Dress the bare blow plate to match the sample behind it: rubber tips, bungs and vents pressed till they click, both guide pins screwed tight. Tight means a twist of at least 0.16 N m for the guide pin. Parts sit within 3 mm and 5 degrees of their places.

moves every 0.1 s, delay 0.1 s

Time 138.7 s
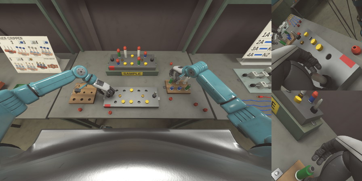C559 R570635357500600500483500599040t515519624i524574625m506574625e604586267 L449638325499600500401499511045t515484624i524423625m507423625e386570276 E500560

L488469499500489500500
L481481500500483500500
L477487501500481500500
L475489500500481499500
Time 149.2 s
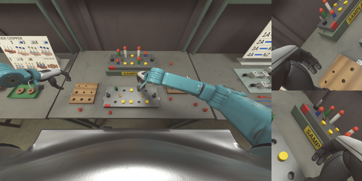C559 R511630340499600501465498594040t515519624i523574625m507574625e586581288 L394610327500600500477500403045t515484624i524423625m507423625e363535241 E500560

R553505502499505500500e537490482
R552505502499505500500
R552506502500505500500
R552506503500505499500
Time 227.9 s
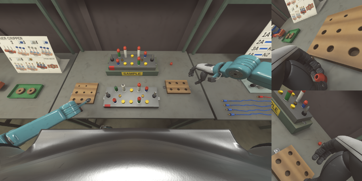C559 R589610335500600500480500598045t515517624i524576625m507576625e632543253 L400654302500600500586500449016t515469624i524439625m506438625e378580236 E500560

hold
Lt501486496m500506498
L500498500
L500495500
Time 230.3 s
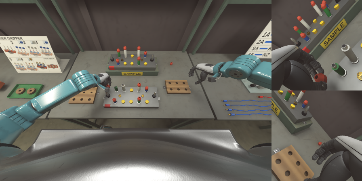C559 R589610335500600500480500598045t515517624i524576625m507576625e632543253 L455624332500600500483500401016t515469624i524439625m506438625e389582266 E500560

L522507512500514500500t502482494i498509497m500509496
L512511507501510499500t502480493i498510497m500510496
L504508502501505499500
L501503500t501487496i499507498m500507497
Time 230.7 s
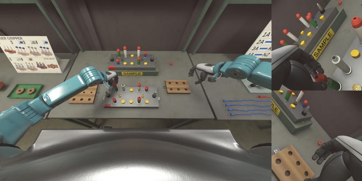C559 R588610335500600500480500598045t515517624i524576625m507576625e632543253 L463627336500600500465500406015t515469624i524439625m506438625e394584272 E500560

L500500500500500500500
hold
hold
L500504501t502481494i498510497m499509496
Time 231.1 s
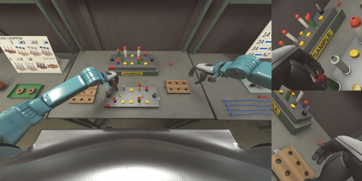C559 R588610335500600500480500598045t515517624i524576625m507576625e632543253 L463627336500600500465500406016t515469624i524439625m506438625e394584272 E500560

L500508501t502480493m499510495
L500509500t502479493i498511496m500511495
L500508500m500511496
L500509500
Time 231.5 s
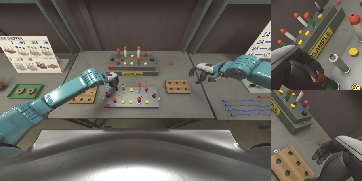C559 R589610335500600500480500598045t515517624i524576625m507576625e632543253 L463630337500600500465500406015t515469624i524440625m506439625e395584271 E500560

L500510499t502477492i497511496
L500511499t503474490i497513495m499512494
L500512499t504471488i497514495m499514494
L499512499t504469488i497515495m499514494
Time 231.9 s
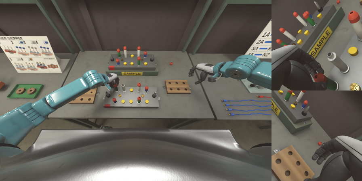C559 R589610335500600500480500598045t515517624i524576625m507576625e632543253 L463632337500600501465501406015t514469624i524440625m506439624e395585271 E500560

L499511499t504469487i497514495
L499505499
L499502499
hold
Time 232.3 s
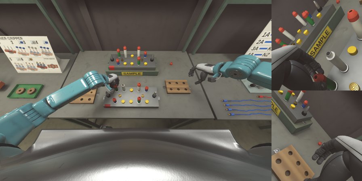C559 R589610335500600500480500598045t515517624i524576625m507576625e632543253 L463633337500600501465501406014t514469624i523440625m505439624e396586270 E500560

L499502499
L499502499
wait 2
R496498509t500499500i500502500m500502500 L499501500t502484495i499508497m500507497
R490495519 Lt500499500i500501500m500501500
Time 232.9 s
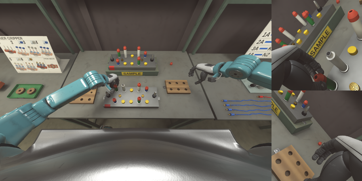C559 R588610335500600500480500598045t515517624i524576625m507576625e632543253 L463632337500600501465501406014t514469624i523440625m505439625e395586270 E500560

R484490532500499500500i500501500e489506531 L499501500499500500500t500501500i500499500m500499500
R480488541e484505540 L499499500t500501500i500498500m500498500
R477486547500498500500e479507544 L499491500t500501500i500498500m500498500
R476486548500498499500e476506543 L498481500t500502500i499498500m500498500
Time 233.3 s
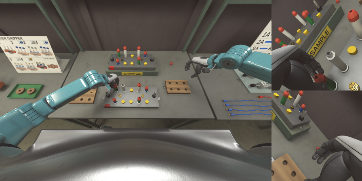C559 R583606348500600500479500598047t515516624i524578625m507578625e628545264 L463632337500600500465500406019t514471624i524438625m505437625e395585270 E500560

R476486548500498499500 L486474500500499500500t500508500i499491500m500492500
R477487546501498500500 L471472500500498500500t501512500i500486500m501487500
R482492536 L457477500500498500500t501509500
R488498524 L449482501500497500500
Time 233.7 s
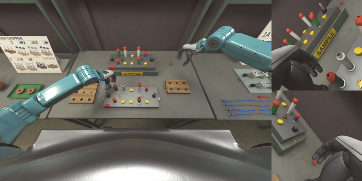C559 R573601368500600499476501597047t515516624i524578625m507578625e616547282 L457623337500600500466500406034t514478624i523429626m505429625e390581270 E500560

R494500512 L446486500500497500500e467468480
R498500504 L446488500500497500500
L446488501500497500500
R501501500500499500500 L445489500499497500500
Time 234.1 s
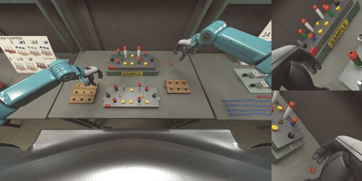C559 R569600374500600500476500597047t515516624i524578625m507578625e611547288 L435616337500600501470500405045t515483624i524423626m506423625e376568262 E500560

L445490501499497500500
R500500500500500500500 L445491501500497500500
L446491501500496500500
L449492500
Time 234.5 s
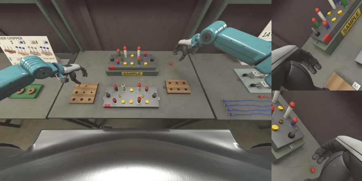C559 R570600374500600500475500597047t515516624i524578625m507578625e611548288 L412612337500600500474500403045t515483624i524423626m506423625e368555252 E500560

L460496500500498500500
L472499500500498500500
L486501500
hold
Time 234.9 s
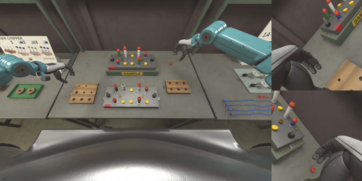C559 R570600374500600500475500597047t515516624i524578625m507578625e611547288 L395610337501600500478500403045t515483624i524423626m506423625e365546247 E500560

hold
hold
hold
B501500500
B508496500
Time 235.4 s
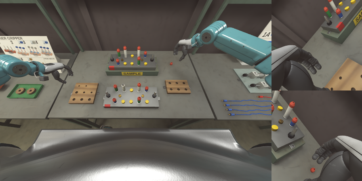C559 R570600374500600500475500597047t515516624i524578625m507578625e611547288 L394610337500600500478500402045t515483624i524423626m506423625e365546247 E500560

B521490499
B534484498
B544479498
B549477498
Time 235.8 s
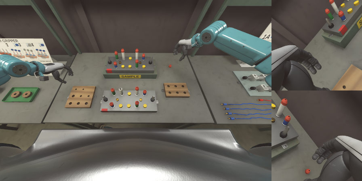C559 R570600374500600500475500597047t515516624i524578625m507578625e610547286 L394610338500600500478500402045t515483624i524423626m506423625e364546245 E500560

B549478498
B542481498
B531486498
B516492499
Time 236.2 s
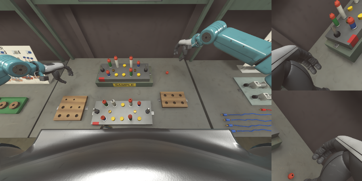C560 R570600374500600499475500597047t515516624i524578625m507578625e610547285 L394610337500600499478500402045t515483624i524423626m506423625e364546244 E500560

hold
hold
hold
hold
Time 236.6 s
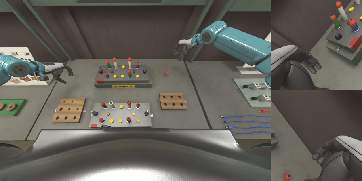C559 R570600374500600500475500597047t515516624i524578625m507578625e612548289 L394610338500600500478500402045t515483624i524423626m506423625e365546248 E500560

hold
hold
hold
hold
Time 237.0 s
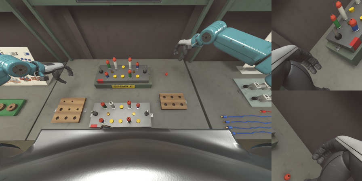C559 R570600374500600500475500597047t515516624i524578625m507578625e611547288 L394610337500600500478500402045t515483624i524423626m506423625e365546247 E500560

L500500501
hold
R500501500
R499507501
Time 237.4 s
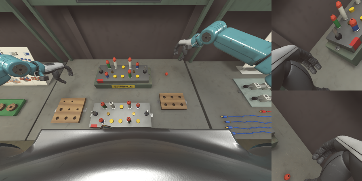C559 R570600374500600500475500597047t515516624i524578625m507578625e611547288 L394610337500600500478500402045t515483624i524423626m506423625e365546247 E500560

R499517503500501500500
R499529506
R499539508500502500500
R498545509
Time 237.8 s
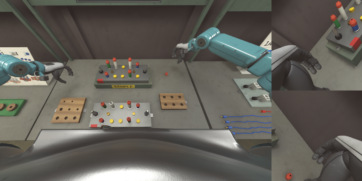C559 R569609376500600500476500597047t515516624i524578625m507578625e610550289 L394610338500600500478500402045t515483624i524423626m506423625e365546247 E500560

R498547509501502500500
R498548509501502500500
R498548510500503500500
R498546509
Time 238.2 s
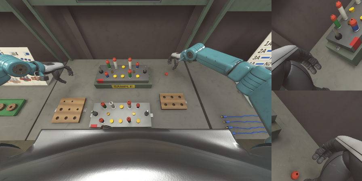C559 R569629380500600500479500598047t515516624i524578625m507578625e602560292 L394610338500600500478500402045t515483624i524423626m506423625e365546247 E500560

R498543508501502499500e472517509
R499534506
R500522504
R500511502500501500500
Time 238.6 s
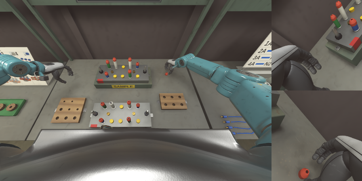C559 R568645383500600500482500598047t515516624i524578625m507578625e591567295 L394610337500600500478500402045t515483624i524423626m506423625e365546247 E500560

R500504501
hold
hold
hold
R500506500t500505500i500495500m500495500
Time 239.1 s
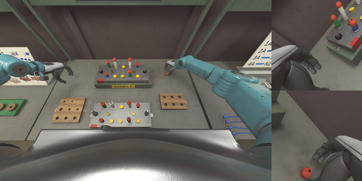C559 R568647383500600500483500598047t515516624i524578625m507578625e588569296 L394610338500600500478500402045t515483624i524423626m506423625e365546247 E500560

R500513501t500511500i500489500m500489500
R500516501t500512500i500488500m500489500
R500514500t500510500i500488500m499488500
R500509500t500508500i500495500m499495500
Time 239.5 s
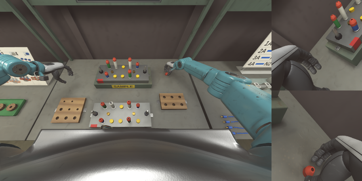C559 R568651383500600500483500598029t515525624i524568625m507569625e583571296 L394610337500600500478500402045t515483624i524423626m506423625e365546247 E500560

R500505500t500502500i500495500m500495500
R500503500i500498499m500499499
Rt501509497i499494498m500495498
Rt502518494i498491497m500492497
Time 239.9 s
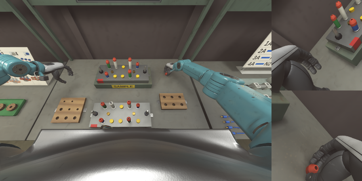C559 R568654383500600500483500598019t515529624i524562626m506563625e580572297 L394610338500600500478500402045t515483624i524423626m506423625e365546247 E500560

Rt502520493i498491497m500492497
Rt502520494i498489497m499491497
Rt502519494
hold
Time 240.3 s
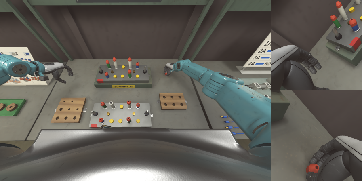C559 R568654383500600500483500598016t515531624i524561625m506562625e580572297 L394610338500600500478500402045t515483624i524423626m506423625e365546247 E500560

hold
R500499500
R500495500
R500485500500499500500
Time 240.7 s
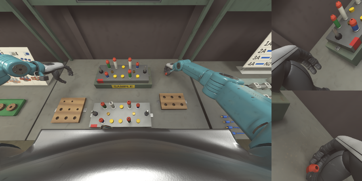C559 R568654383500600500482500598015t515531624i524561625m505561625e580572297 L394610337500600500478500402045t515483624i524423626m506423625e365546247 E500560

R498474498500497500500
R491463493500496500500
R484457488500495500500
R476457481500495500500
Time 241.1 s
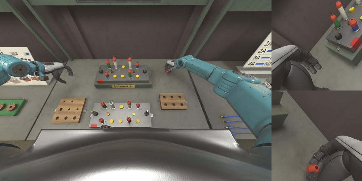C559 R566644382500600500479500598015t515531624i524561625m505561625e591568295 L394610337500600500478500402045t515483624i524423626m506423625e365546247 E500560

R468463476500495501500e523483493
R462472472500494501500e515487496
R458479469499494500500
R456486467499494500500t501520493
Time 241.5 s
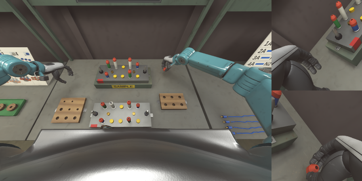C559 R554628373500600501472499596015t515531624i524561625m505561625e601561292 L394610338500600500478500402045t515483624i524423626m506423625e365546247 E500560

R455489467499494501500
R455492466499494501500
R455493466499494500500
R455494467500495500500
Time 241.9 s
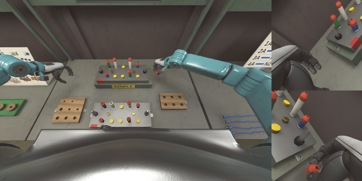C559 R535623359500600500464500593015t514531624i524561625m505562625e601562292 L394610338500600500478500402045t515483624i524423626m506423625e365546247 E500560

R455494467500495500500e485505508
R456494466499494500500
R456494467499494500500
R455495466500494500500
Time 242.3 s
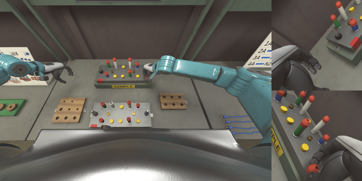C559 R516620345500600500457500590015t514531624i524561625m505562625e595564295 L394610337500600500478500402045t515483624i524423626m506423625e365546247 E500560

R455494466500494500500
R455494467499494500500e469506510
R455494467499494500500e466504510
R455494467500494500500e463505508
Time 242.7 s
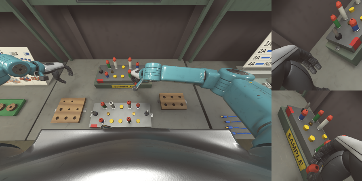C559 R497618331500600500449500586015t514531624i524561625m505562625e583568298 L394610337500600500478500402045t515483624i524423626m506423625e365546247 E500560

R456494466500495500500e461507505
R456496466500495500500e459507503
R456499467500494500500e458507500
R457504468500494501500e458507497
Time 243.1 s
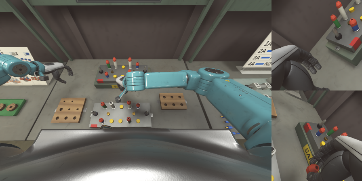C559 R479616317500600500442500582015t514531624i524561625m505562625e566570301 L394610338500600500478500402045t515483624i524423626m506423625e365546247 E500560

R460508470500495501500
R472513478500496500500
R484515488500497500500e485513490
R494511495
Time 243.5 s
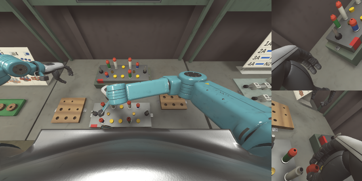C559 R463619305500600500437500577015t514531624i524561625m505562625e551574299 L394610338500600500478500402045t515483624i524423626m506423625e365546247 E500560

hold
hold
hold
R499503500499500502500t504526490i498485494m500487494
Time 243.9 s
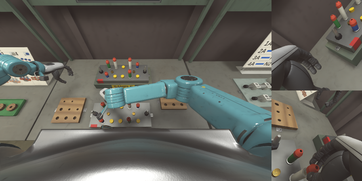C559 R461622303500600500436500576015t514531624i524561625m505562625e550576297 L394610338500600500478500402045t515483624i524423626m506423625e365546247 E500560

R499506501499500504500t504528489m500486494
R500508501t504530488i497483494m500485493
R500508500
R500509500
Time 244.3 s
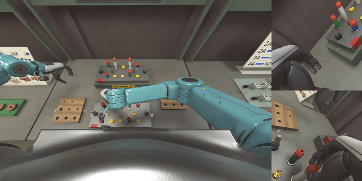C559 R461624304497600499436498576014t514531624i525560625m506561625e551578296 L394610338500600500478500402045t515483624i524423626m506423625e365546247 E500560

R500510500
R500511500t506531487m499485493
R501513500
R501513500
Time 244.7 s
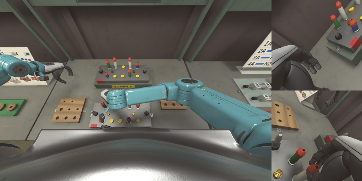C559 R460626304496600500435498576014t513531624i524559625m506561625e551579296 L394610338500600500478500402045t515483624i524423626m506423625e365546248 E500560

hold
R501506500
R501503500
R501502500
L500500500
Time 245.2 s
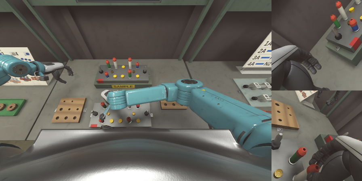C559 R460627304496600499435498576014t514531624i524559625m506561625e551579295 L394610338500600500478500402045t515483624i524423626m506423625e365546248 E500560

hold
Rt507531487
hold
Rt503517495i498492497m499492497
R501502500t499500500i500499500m500500501
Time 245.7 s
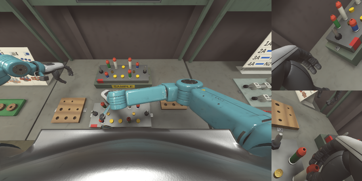C559 R460627304496600499435498576014t515531624i524559625m506561625e551579295 L394610337500600500478500402045t515483624i524423626m506423625e365546247 E500560

Rt499499500i500501500m500501500
Rt500499500i500502500m500502500
R500497500t500499500i500502500m500502500
R500487500t500498500i500502500m500503500
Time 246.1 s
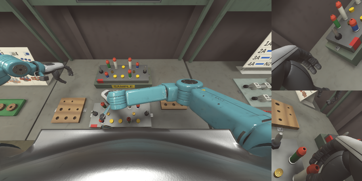C559 R461627304497600499436498576019t514528624i524561626m506563625e551579295 L394610337500600500478500402045t515483624i524423626m506423625e365546247 E500560

R507478501500501500500t501493500i500510500m500508500
R520475502500502500500t501488500i500515500m500513500
R535479504500504500500t501491500e529490508
R546486506500505499500i499506500
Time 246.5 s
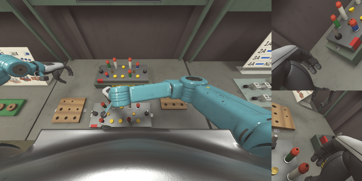C559 R466618304496600499437498578039t514519625i524573626m506573625e555577297 L394610337500600500478500402045t515483624i524423626m506423625e365546247 E500560

R551492506500505499500
R553495506500506499500
R554496506500506499500e550493493
R554497506499506499500e551489490
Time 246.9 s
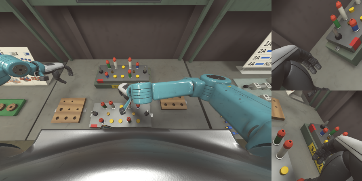C559 R488614307497600500444498583045t515516624i524577626m506577625e573575297 L394610337500600500478500402045t515483624i524423626m506423625e365546247 E500560

R553497506499505499500e551488486
R553497505500505499500e550487481
R553498505500506499500e550485477
R553497505500506499500e548482474
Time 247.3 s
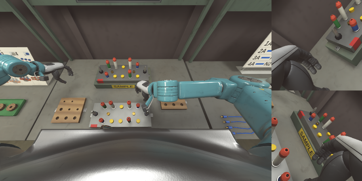C559 R510613309498600500450499587045t515516624i524577626m506577625e595570291 L394610337500600500478500402045t515483624i524423626m506423625e365546247 E500560

R553497504500506499500
R553497504500505499500
R553497504500505500500
R554497504499506500500
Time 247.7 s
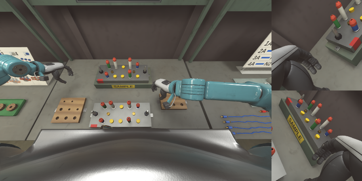C559 R533612311498600500458499591045t515516624i524577626m506577625e615562278 L394610337500600500478500402045t515483624i524423626m506423625e365546247 E500560

R554497504500506499500
R553497504500505499500
R553497504500505499500
R554497504500506500500
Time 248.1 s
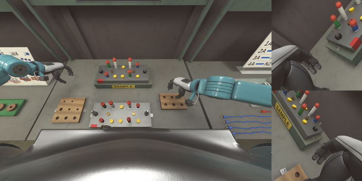C559 R555610312499600500465499594045t515516624i523577626m506577625e629550260 L394610337500600500478500402045t515483624i524423626m506423625e365546247 E500560

R554498503500506500500
R554498502500506499500
R552498503500506499500
R551499503499505500500
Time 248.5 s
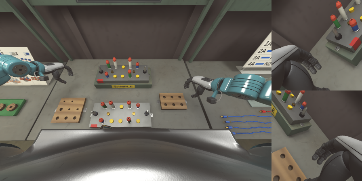C559 R578609313500600500473499596045t515516624i523577626m506577625e634539243 L394610337500600500478500402045t515483624i524423626m506423625e365546247 E500560

R544501502500504500500
R532502501500504499500
R519503501
hold
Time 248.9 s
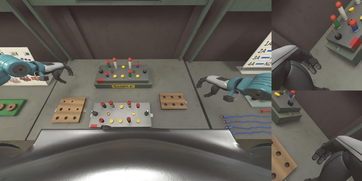C559 R594610314500600500479500598045t515516624i523577626m506577625e635532234 L394610337500600500478500402045t515483624i524423626m506423625e365546247 E500560

hold
hold
R500500500
hold
